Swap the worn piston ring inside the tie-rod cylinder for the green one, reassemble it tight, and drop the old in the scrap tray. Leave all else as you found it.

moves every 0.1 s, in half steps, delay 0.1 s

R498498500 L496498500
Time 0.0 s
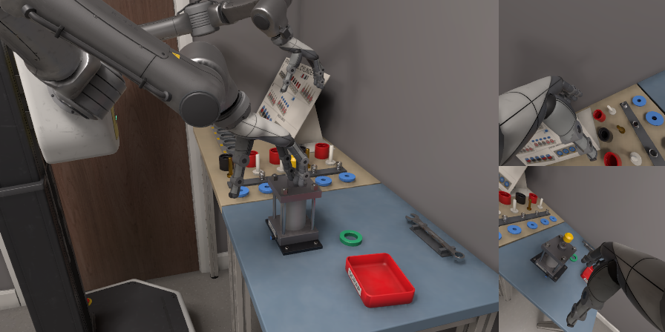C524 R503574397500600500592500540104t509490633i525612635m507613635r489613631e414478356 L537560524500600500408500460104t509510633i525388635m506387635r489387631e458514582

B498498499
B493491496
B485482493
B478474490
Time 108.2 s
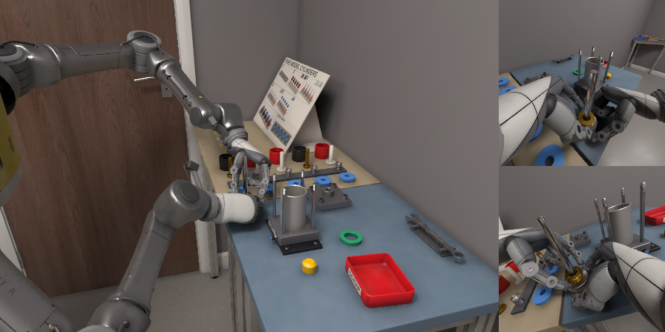C524 R494619452512558580599500485027t513519634i518577635m507548568r489547560e438613334 L495611454479579443406500535026t514479634i516420636m507453580r489456571e417535539

Rt502526494 L502496492500560502500e540572454
Rt503526494 L501496490500562502500e557554435
Rt503526494 L502500492500566502500t500499500i500502500e566542419
Rt503526494 L500498494500550502500t501496500i500505500
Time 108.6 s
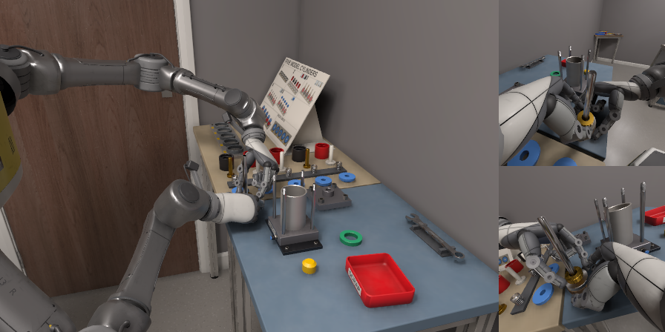C524 R494619452512559580599500485027t513519634i518577635m507548568r489547560e438613334 L495611453458579456428501570026t514478634i516420636m507453580r489456571e424550531

Rt503526494 L498498496500524502500t501495500i500506500
Rt503526494 Lt501495500i500506500
Rt503526494 Lt500501500i500506500
Rt503526494 L498498498500502500500i500506500
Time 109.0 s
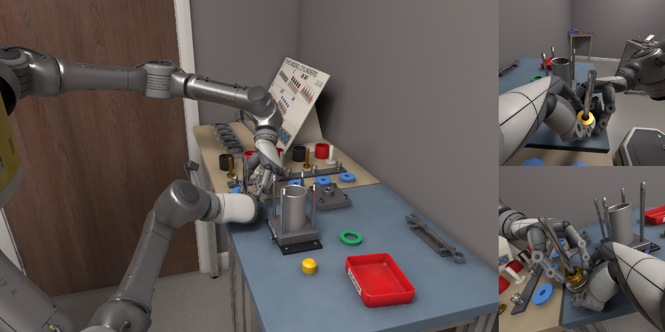C524 R494619452512559580599500485027t513519634i518577635m507548568r489547560e438613334 L495611453448579466446501584020t514475634i517426636m507453580r489456571e430552523

Rt503526494 L498498498i500507500
Rt503526494 L496500502502480500500t500495499i500505498
Rt503526494 L494500506502448500500t501489498i501508497m500500498r500500498
Rt503526494 L492500508500434500500t502484497i502511496m500500496r500500497e440468573
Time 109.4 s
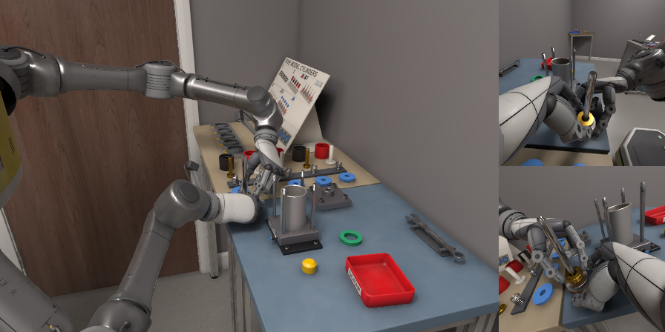C524 R494619452512558580599500485027t513519634i518577635m507548568r489547560e438613334 L495611453450579464442500582019t514477634i516431636m507453580r489456571e429552525

Rt503526494 L490498508500434500500t501485497i502512496r500500497e449450561
Rt504526494 L492500506500436498500t501487497m500500497r500500497e466426542
Rt504526494 L494500502500444498500t501487497m500500497r500500497e487408519
Rt504526494 L492498502498462498500t501487498i501512497m500500497r500500497e500424502
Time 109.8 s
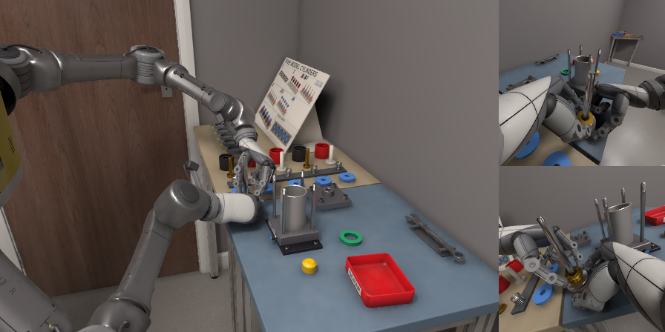C524 R494619452512559580599500485027t513519634i518577635m507548568r489547560e438613333 L495611454472579446411499546017t514475634i517431635m507453576r489456568e418541538

Rt504525494 L492498498498476500500t501486498m500500497r500499497e487494513
Re502500502 L492498496498480500500t501486498m500500497r500499497e465564528
L492498498498478498500t501487497m500500497r500499497e455590530
L494500500498476498500t501488497m500500497r500499497
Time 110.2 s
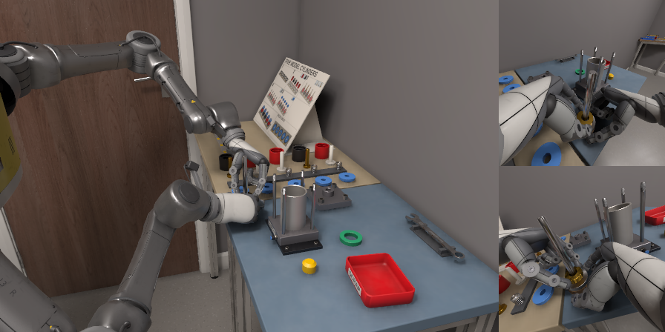C524 R494619452512558580599500485027t513519634i518577635m507548568r489547560e438613334 L494611454484579441403499525017t514474634i517430635m507453573r489455564e414537541

L496500498498476500500t501488497m500500497
L496498498500478500500t501488497m500499497r500499498
L496498498500478500500t501488497r500499499
L496500500500478498500t501488497
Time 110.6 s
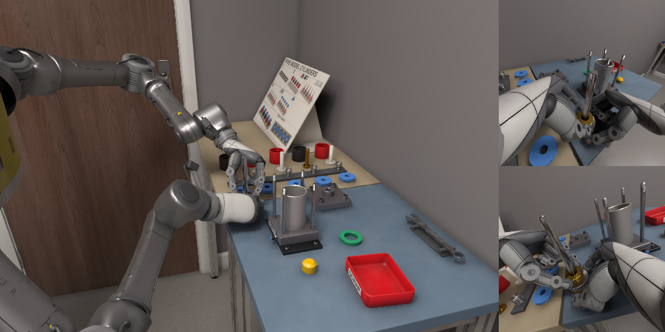C524 R494619452512559580599500485027t513519634i518577635m507548568r489547560e438613333 L494611454495579439400500509017t515474634i517430636m507452569r489454561e406553545

L496500498498478498500t501488498
L492500496500456500500t501488498
L490500497500424502500t500488498e480616463
L490500497500412500500t501488497e497614446
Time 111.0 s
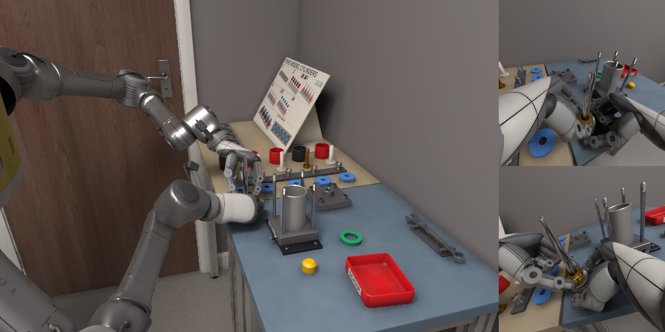C524 R494619452512559580599500485027t513519634i518577635m507548568r489547560e438613333 L494611454508579439401500487017t515474634i517430636m507452568r489454560e401566544

L490500495500420498500t501488497e517594435
L494498494500448498500t500488497
L498498496500478500500t500488497
Lt500488497
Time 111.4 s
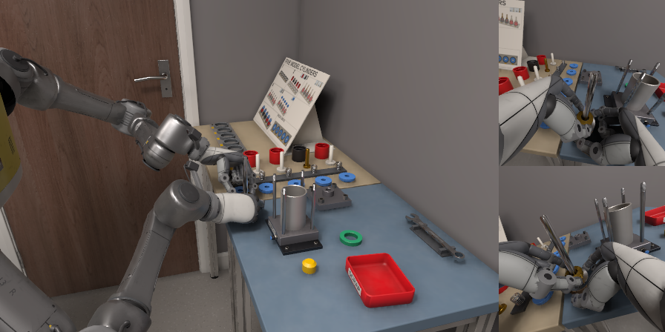C524 R494619452512559580599500485027t513519634i518577635m507548568r489547560e438613334 L493611454539578451422501438017t514475634i516430636m507452568r489454560e402585533

Lt500487497
Lt500487497
Lt500492499i501509498
L498498500500498500500t500498500i500502500
Lt500501500i500499500
